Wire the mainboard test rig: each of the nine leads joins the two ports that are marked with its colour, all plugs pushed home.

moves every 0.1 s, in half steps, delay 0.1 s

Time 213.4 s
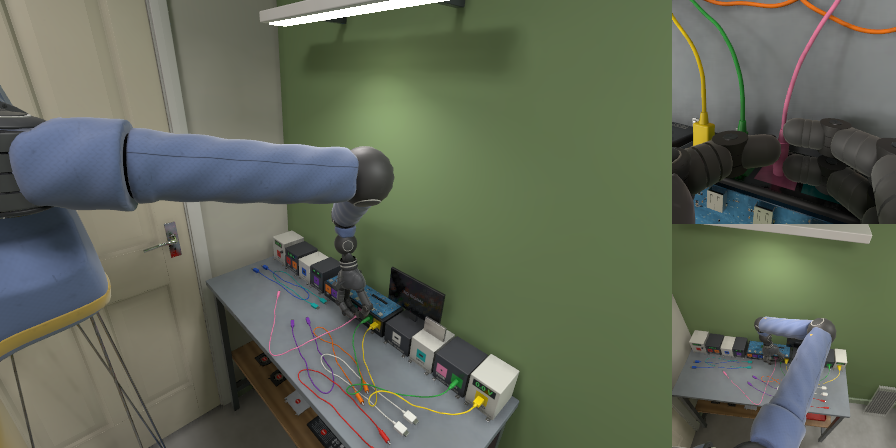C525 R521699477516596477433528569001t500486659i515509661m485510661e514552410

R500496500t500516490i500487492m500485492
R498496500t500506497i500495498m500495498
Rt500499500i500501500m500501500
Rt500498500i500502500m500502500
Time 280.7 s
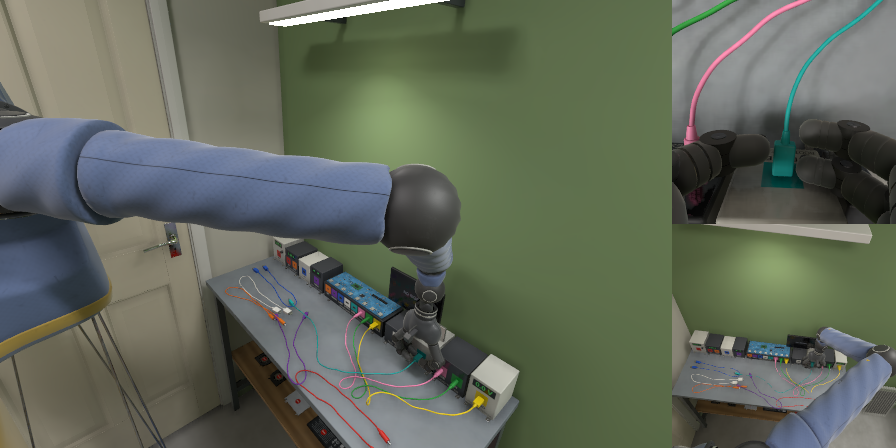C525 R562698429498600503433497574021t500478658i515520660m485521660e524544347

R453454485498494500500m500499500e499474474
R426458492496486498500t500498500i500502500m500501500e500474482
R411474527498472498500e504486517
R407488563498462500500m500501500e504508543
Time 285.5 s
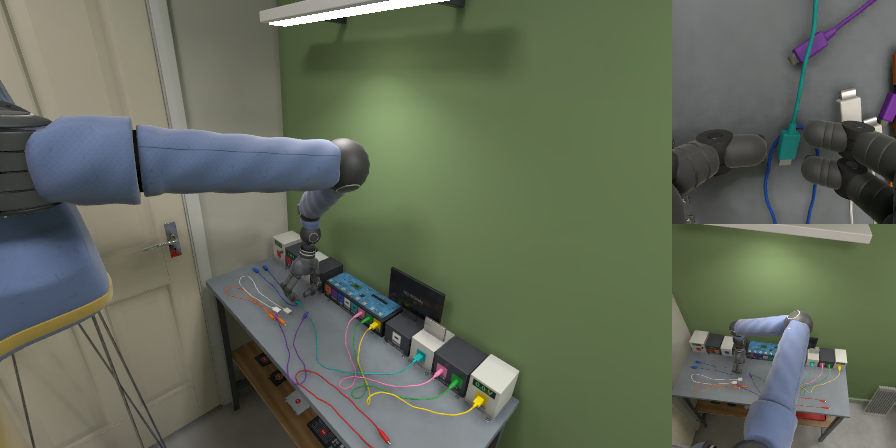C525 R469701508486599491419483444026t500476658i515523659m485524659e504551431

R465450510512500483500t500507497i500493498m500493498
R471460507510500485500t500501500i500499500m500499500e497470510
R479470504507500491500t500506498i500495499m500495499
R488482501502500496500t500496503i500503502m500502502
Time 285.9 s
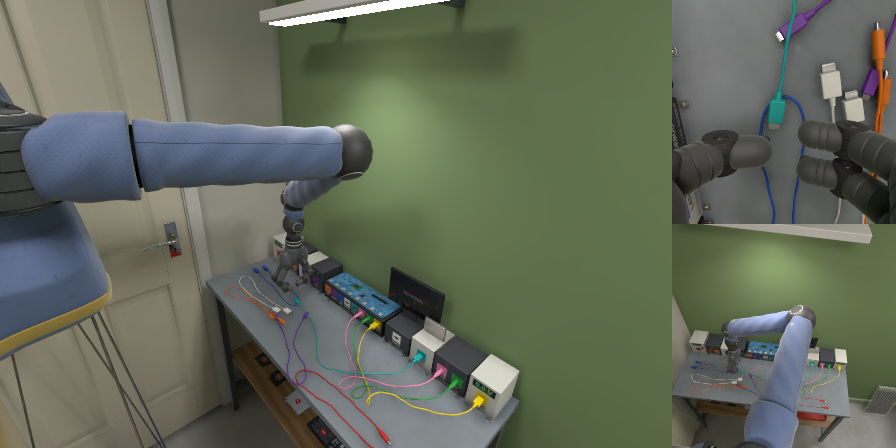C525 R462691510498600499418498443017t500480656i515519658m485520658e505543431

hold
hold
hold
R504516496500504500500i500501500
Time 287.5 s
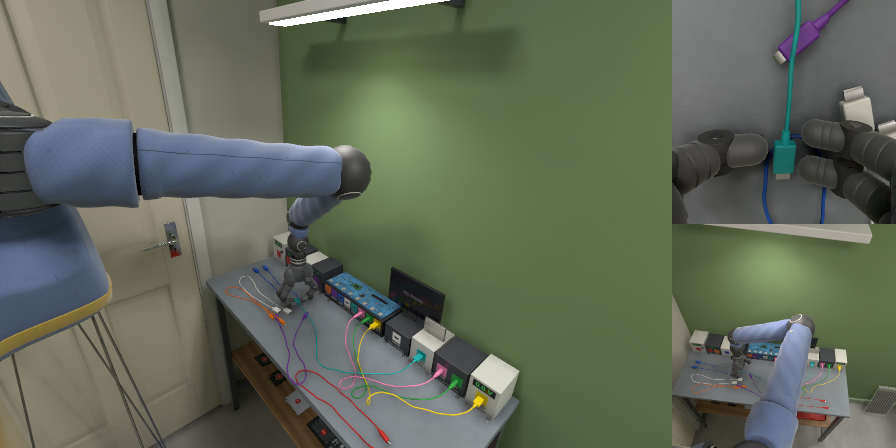C525 R467708507497600499413497451023t500476659i515522660m485522660e504556429

Ri500495500m500495500
Rt500504500i500495500m500495500
Ri500495500m500495500
Rt500498500i500495500m500501500
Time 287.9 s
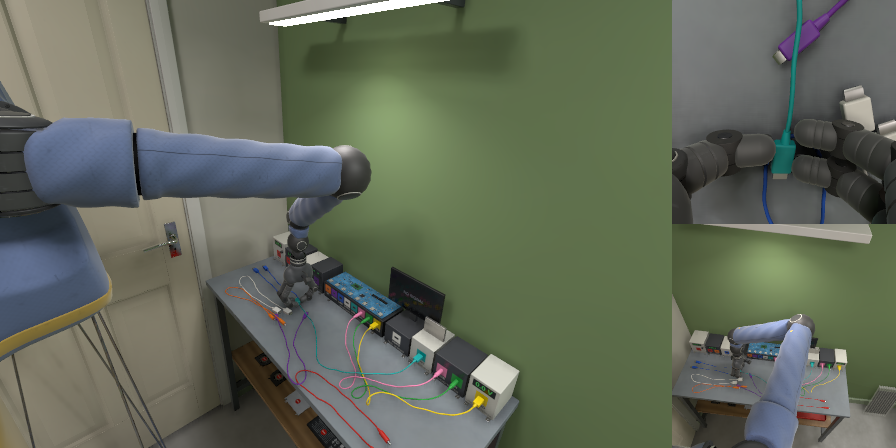C525 R467708507497600499413497451012t500482659i515516660m485517660e504556429

Ri500495500
Ri500495500m500501499
Ri500495500
Rt500502499i500500499
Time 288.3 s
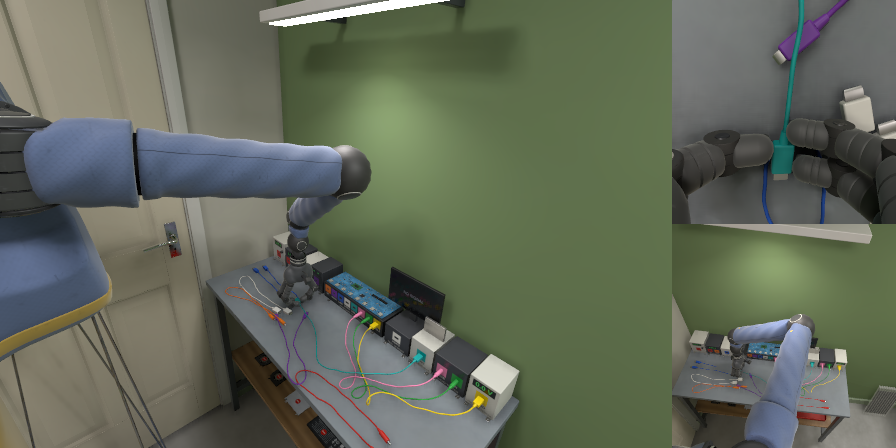C525 R467708507497600499413497451011t500480659i515510660m485518660e504556429

Rt500510495i500495496m500493497
Rt500516492i500490494m500488495
Rt500515491i500489494m500488494
Rt500516490i500488493m500488494
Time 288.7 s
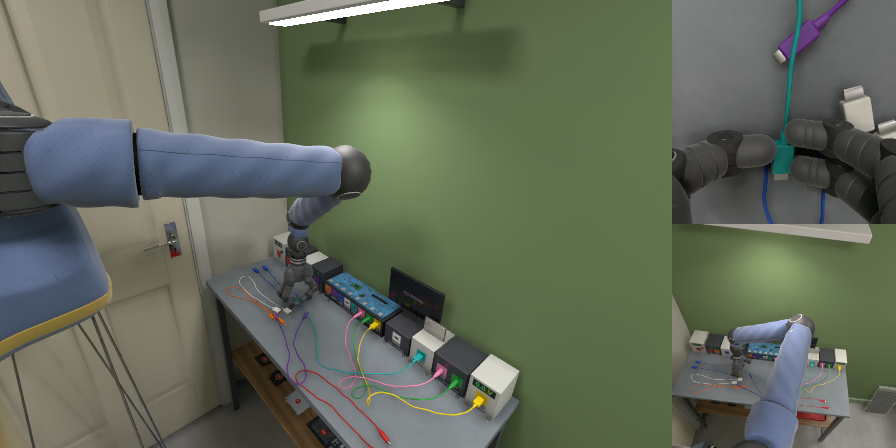C525 R467708507497600499413497451008t500483658i515510660m485516659e504555429

Rt500518489i500486492m500486494
Rt500519488i500484490m500484492
Rt500520487i500483490m500483492
Rt500521486i500482489
Rm500482491
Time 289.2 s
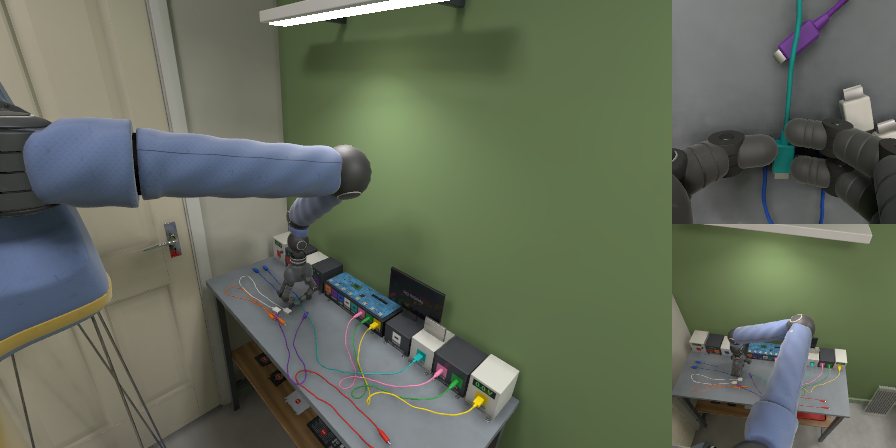C525 R467707507497600499413497451007t500484658i515510660m485516659e504555429

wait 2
R498492498e497494508
R498482498
R498474500498502500500
R498470500498504500500
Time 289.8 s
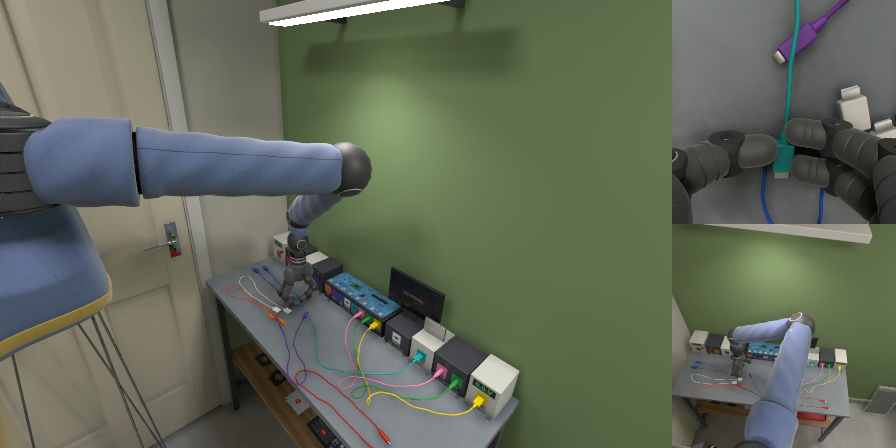C525 R467706507497600499413497451007t500484659i515510661m485516660e505553429

R498460500500512500500
R496450500500520500500
R498450500500522500500
R498460500500518500500
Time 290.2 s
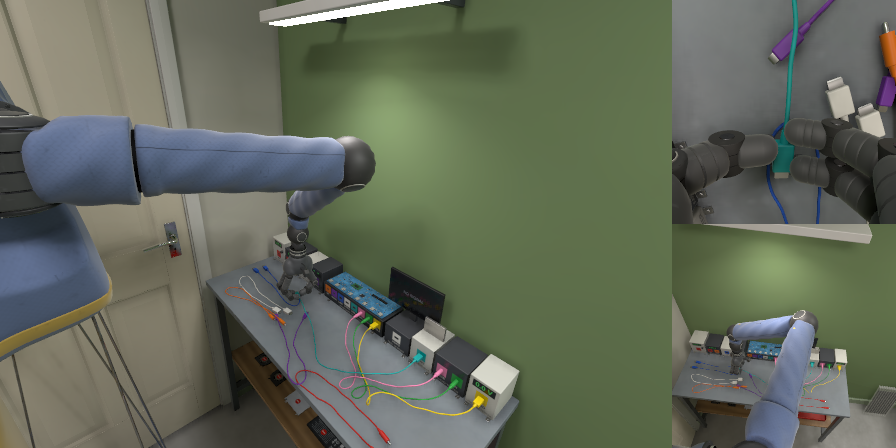C525 R467698507497600499409497459007t500484659i515510661m485516660e506550427

R498476502500510500500
hold
hold
hold
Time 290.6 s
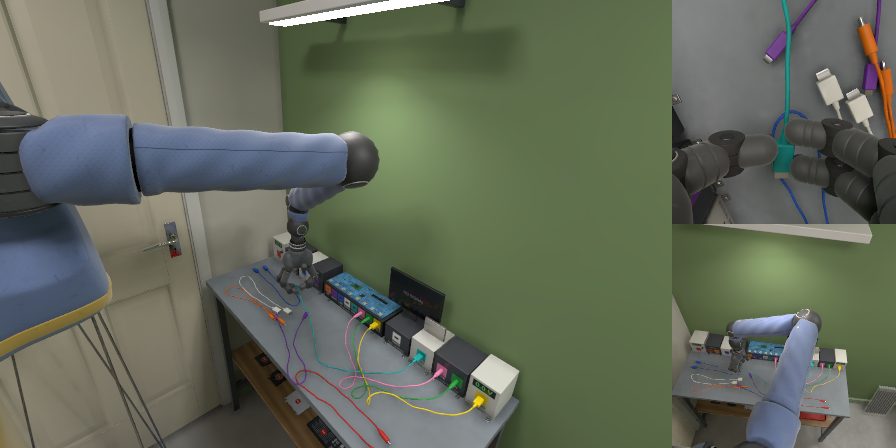C525 R467693507497600499406497467007t500484659i515510661m485516660e508547425

R496486498500512498500
R498474498500526498500
R505464492500536498500e510490483
R516464482500544498500e515488473
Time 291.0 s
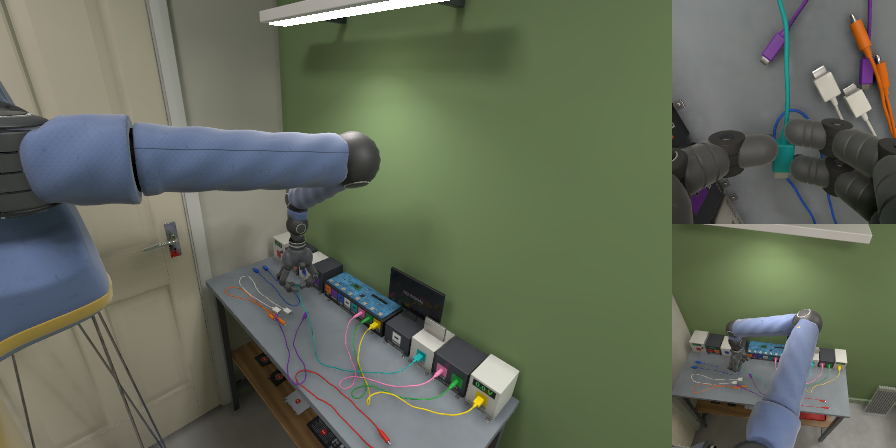C525 R467690507497600500403497476007t500484659i515510661m485516660e508547424

R532472465500550498500
R547484451502552498500
R563492440502552498500
R567498435502552498500
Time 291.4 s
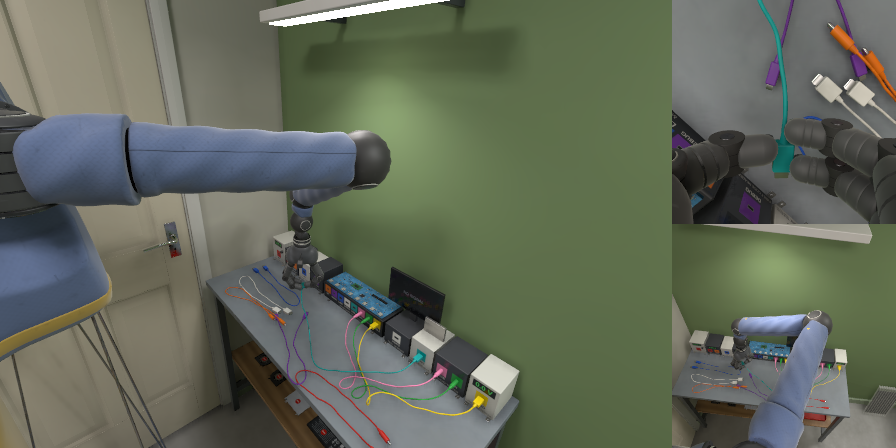C525 R474685500499600501401499512007t500484659i515510661m485516660e514545413

R567502433502552498500e530506409
R567502433502552498500e525504412
R569502435502552496500e521508416
R566508441502548496500e516512423
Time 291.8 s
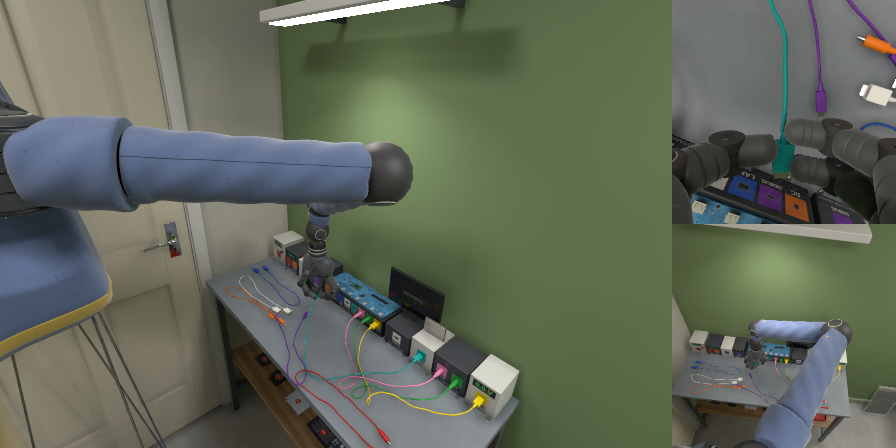C525 R490685485501600503413499549007t500484659i515510661m485516660e520547393

R560520460500538498500
R552532479500526498500
R538542500500514498500
R527542515
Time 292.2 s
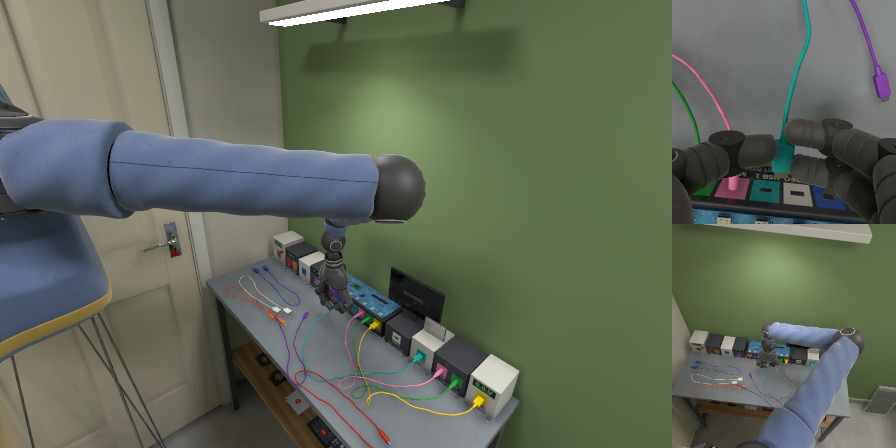C525 R505691476504600504432500573007t500484659i515510661m485516660e522552382

R520528520
R516512516
R507500509
hold
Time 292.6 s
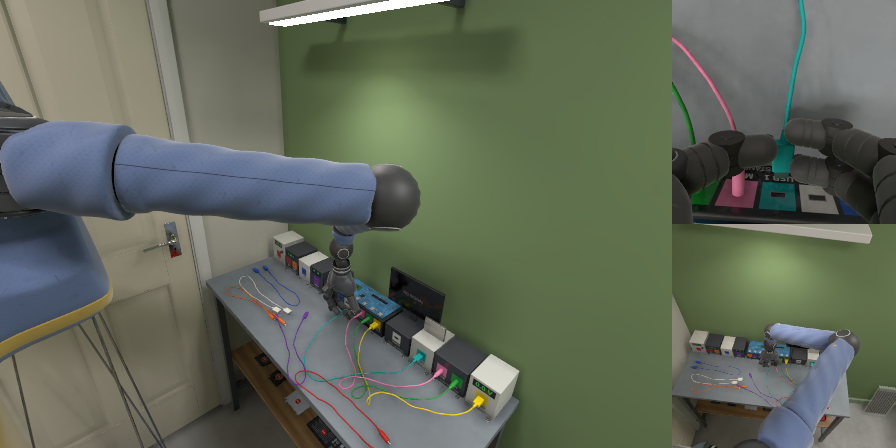C525 R509697479504600503432500574007t500484659i515510661m485516660e521554385

R498496500
hold
hold
hold
R500498504502502498500
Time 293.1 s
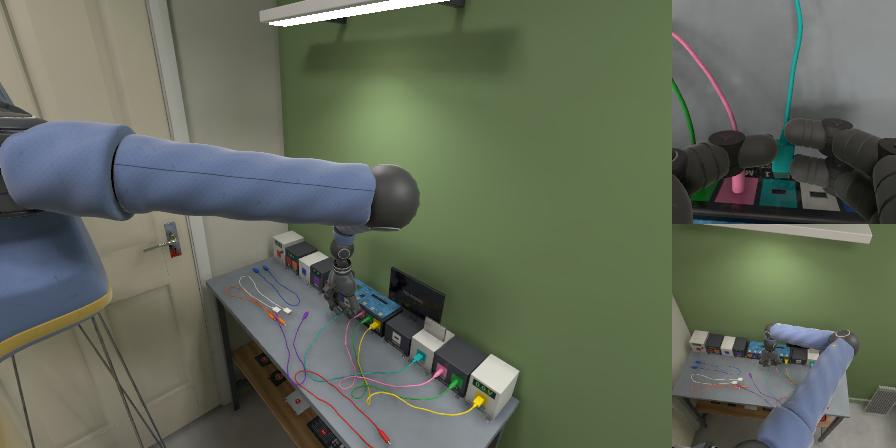C525 R510697480504600504432500574007t500484659i515510661m485516660e521554385

R503500506505502494500
R503500506505502492500
R503500506505502494500e500498502
R505500509502502496500
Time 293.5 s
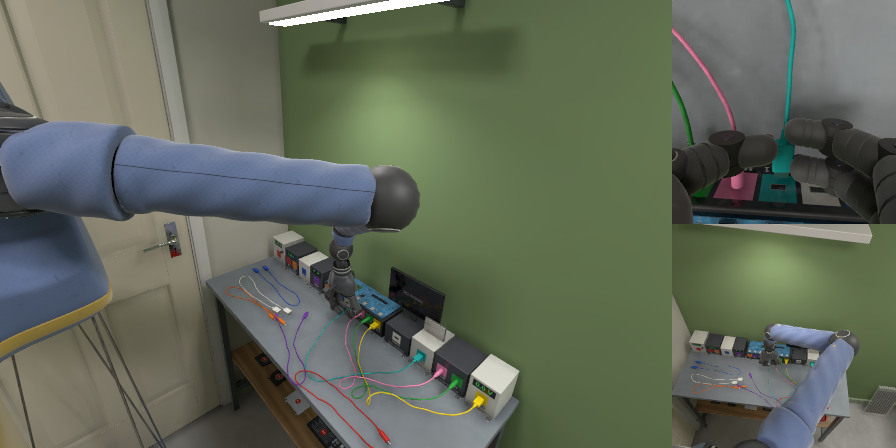C525 R511698481507600506433500574007t500484659i515510661m485516660e521555385

R505498509502500496500
R505496509
R505496507
R505496507
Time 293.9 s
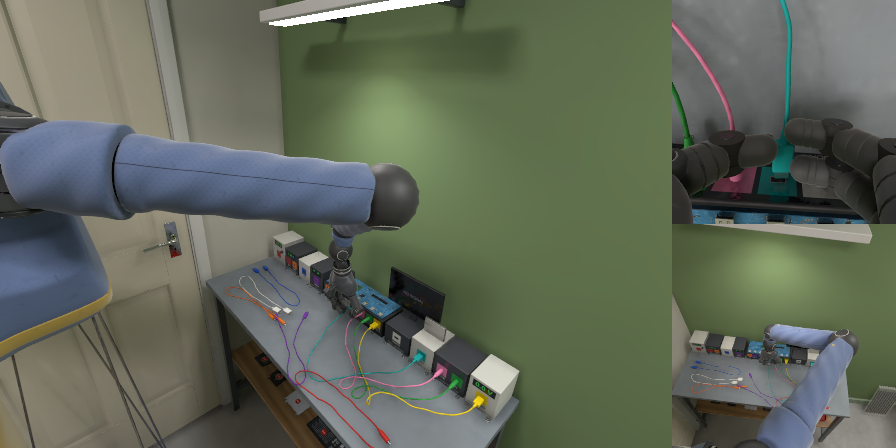C525 R512698483509599508434501575007t500484659i515510661m485516660e521554386

R507496507
hold
hold
R510498505504502502500
